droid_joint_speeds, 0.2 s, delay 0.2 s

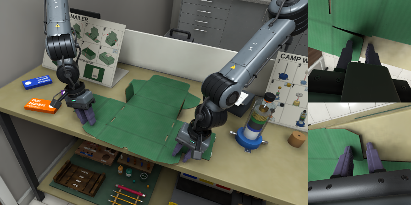R joints 70 45 -113 76 -40 6 -49, 486 -294 20, 4 25 -97, -15 -95 -26, 30. L joints 72 9 -119 52 -44 15 -48, 544 74 20, -4 -25 -97, 15 95 -26, 30. Torso joints 592. Base. Camera 1032 44 599, -78 -13 -61, -23 97 8

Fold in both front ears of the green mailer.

[0.02, 0.03, 0.06, 0.05, -0.02, 0.09, 0.03, 0.68, 0.03, 0.05, 0.08, 0.10, 0.00, 0.03, 0.02, 0.68, -0.001, 0.000, 0.000, 0.00]
